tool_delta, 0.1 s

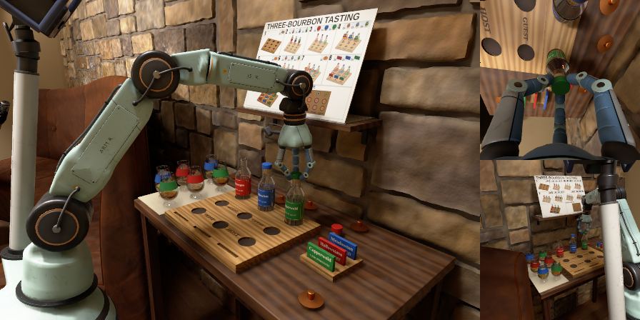R 155 313 885, 6 100 6, 94 -8 33, 24, tips 0 -19 146, 17 10 146, -18 10 147. Base. Camera 486, 0 29 96, 100 1 0

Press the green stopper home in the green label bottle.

R500500504500500500485t500520490i474487485m527484483
